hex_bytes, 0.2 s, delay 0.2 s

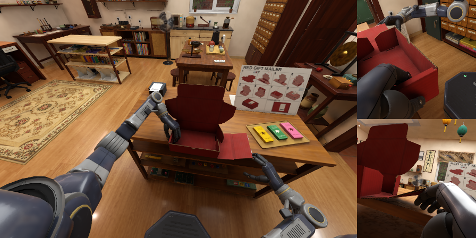R 332 571 249, -57 56 60, 4 -71 70, 70, tips 15 4 124, 21 89 125, 4 89 125, -12 90 122, -27 89 109. L -46 544 375, -8 90 -44, -92 10 37, 2, tips 21 -50 122, 21 -69 125, 4 -66 123, -12 -63 121, -28 -66 109. Base. Camera 1392, 0 71 70, 100 0 0

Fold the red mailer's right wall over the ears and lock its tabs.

9408F584C7BD8978DF43A800800800800800800800800800800800800800800800800800800800800800FFF800800800800800800800800800800800800800800800800800800
